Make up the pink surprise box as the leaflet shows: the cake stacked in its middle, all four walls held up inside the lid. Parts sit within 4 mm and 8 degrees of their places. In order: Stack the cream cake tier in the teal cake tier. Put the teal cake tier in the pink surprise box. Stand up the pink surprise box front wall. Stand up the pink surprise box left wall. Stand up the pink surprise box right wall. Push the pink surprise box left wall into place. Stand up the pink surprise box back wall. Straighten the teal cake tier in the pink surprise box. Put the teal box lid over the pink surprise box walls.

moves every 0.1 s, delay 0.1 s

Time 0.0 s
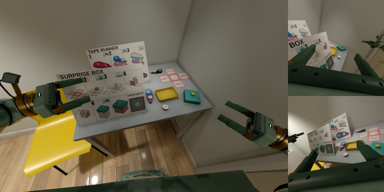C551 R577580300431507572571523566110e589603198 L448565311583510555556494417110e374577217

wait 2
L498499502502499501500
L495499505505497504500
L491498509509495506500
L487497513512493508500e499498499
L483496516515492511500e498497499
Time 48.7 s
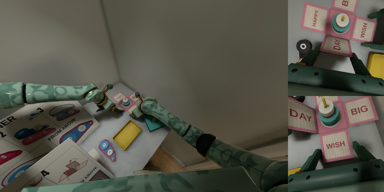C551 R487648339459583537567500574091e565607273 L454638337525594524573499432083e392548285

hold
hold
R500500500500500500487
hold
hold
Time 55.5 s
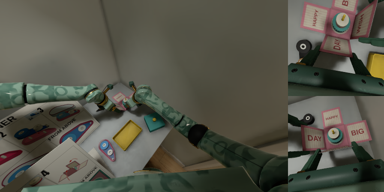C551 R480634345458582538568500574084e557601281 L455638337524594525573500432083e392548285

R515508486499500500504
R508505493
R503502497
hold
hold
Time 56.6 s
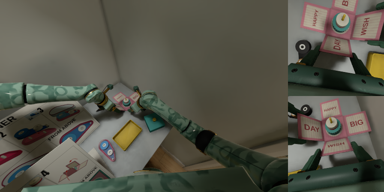C551 R485637341458582538568500573083e564605276 L455638337525594525572499431083e392549285

hold
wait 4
L500500500500500500514
hold
hold
hold
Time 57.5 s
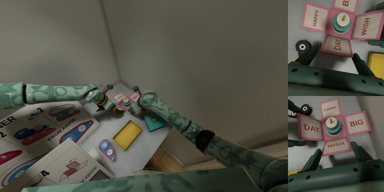C551 R485637340458583538568500574083e565605276 L455639337525594525572499431097e392549285

L500494499500500501500
L498475498500499502500
L496461497
L497471497
L499489498
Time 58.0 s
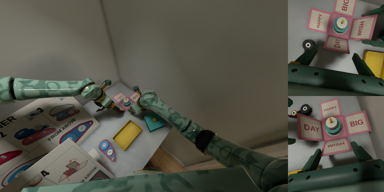C551 R485637340458583538568501574083e564605276 L454628336523594525573501432097e390543283

R499499496500502500500
R498499492500504500500
R498499489500505500500
R498499489500505500500
R498500489500505500500
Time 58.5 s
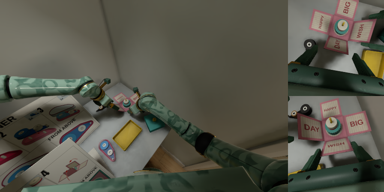C551 R485637337461583540572501570083e564606274 L454627336523594525573500432097e389542283

R497500490500505500500
R497500490500505500500
R498499489500505500500
R498499490500505500500
R498500490500505500500
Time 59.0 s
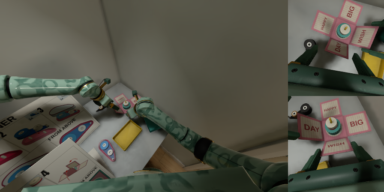C551 R484637332464583543578500563083e562609270 L454627336523594525573500432097e389542283

R497500490500505500500
R498500490500506500500
R498499490500506500500
R498499490500505500500
R497500490500505500500
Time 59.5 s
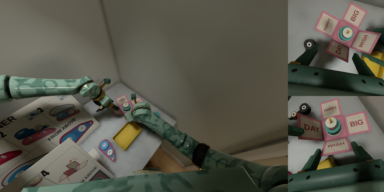C551 R482637327469583547584501554083e559611265 L454627336523594525573500432097e389542283

R497500491500504500500
R498499494500503500500
hold
hold
R501500500 L503500502
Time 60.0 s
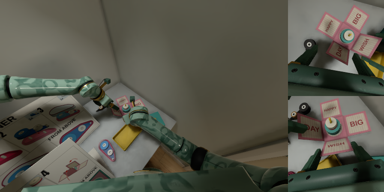C551 R481637324472583548587501550083e556612261 L454627336523594525573500432097e389542283

R501500499501500501500 L517501514501504498500
R501501498503500501500 L533503527502508497500
R501502498504500502500 L543503533502510497500
R501502499504499502500 L545503532503510497500
R501501498503499502500 L547501527503510497500
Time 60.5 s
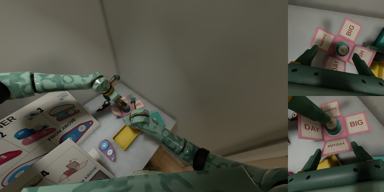C551 R482637323470580552587500550083e558612260 L467628347529593524565499424097e399545290

R501500498503500502500 L550501521503510497500
L553501514503510497500
R500500499 L553503508503510497500
L543515505503507497500
L530528504502504498500
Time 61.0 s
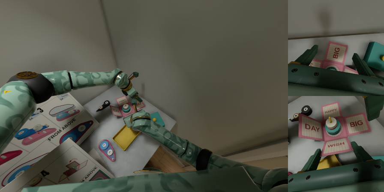C551 R482638323468578554586500550083e561613260 L494630355538590521550499414097e420552299

L517538503
L508539503501501500500
L503526501
hold
hold
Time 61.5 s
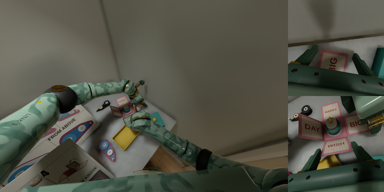C551 R482638323468578554586500550083e561613260 L500646356540589521548499412097e433565298

L499500500
hold
L500501500
R500499499501500499500 L500504500
R499498499502500498500 L500508499501499500500
